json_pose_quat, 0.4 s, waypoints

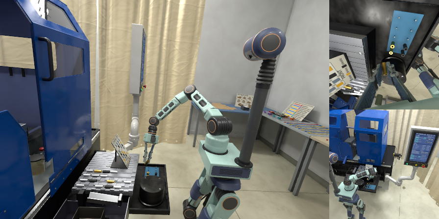R 443 -144 850, 9 46 -89, -88 -38 -28, 17. Base. Camera 375 886 1514, -2 -96 -26, -100 0 9
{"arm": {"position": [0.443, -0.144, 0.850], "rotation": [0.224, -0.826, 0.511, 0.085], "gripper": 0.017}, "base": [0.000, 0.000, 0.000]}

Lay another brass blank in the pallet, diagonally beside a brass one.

{"arm": {"position": [0.460, -0.051, 0.899], "rotation": [0.174, -0.910, 0.372, -0.058], "gripper": 0.000}}
